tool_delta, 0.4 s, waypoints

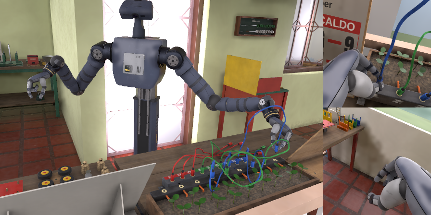R -628 396 1269, 5 92 -39, -84 -17 -52, 15, tips 15 25 124, 15 68 126, 6 43 74, -10 40 66, -21 39 59. L 505 480 967, -41 71 -57, -81 0 58, 1, tips 12 -35 124, 16 -58 126, 7 -45 63, -10 -43 56, -22 -41 51. Base. Camera 611, 1 32 95, 100 -4 0

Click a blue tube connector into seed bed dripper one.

R500500500500500500499t500500500i500500500m500500500r500500499l500500500 L484496519510501490499t503491498i502510497m500500500r500501500l501500500 B500500500
